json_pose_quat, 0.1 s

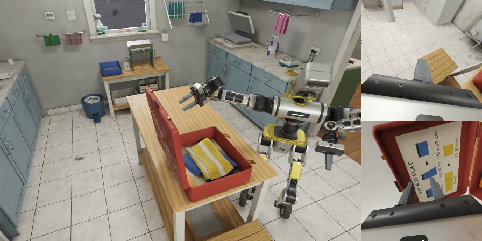R 480 -596 1266, 65 -66 -38, -24 29 -92, 40. L 440 130 1036, 82 1 -58, 1 -100 0, 0. Base. Camera 1387 -282 1818, -78 -28 -56, -34 94 -1
{"right": {"position": [0.480, -0.596, 1.266], "rotation": [0.221, -0.303, 0.773, -0.511], "gripper": 0.040}, "left": {"position": [0.440, 0.130, 1.036], "rotation": [0.003, -0.888, -0.005, -0.461], "gripper": 0.000}, "base": [0.000, 0.000, 0.000]}

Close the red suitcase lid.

{"right": {"position": [0.482, -0.612, 1.288], "rotation": [0.229, -0.294, 0.752, -0.544]}, "left": {"position": [0.440, 0.130, 1.037]}}
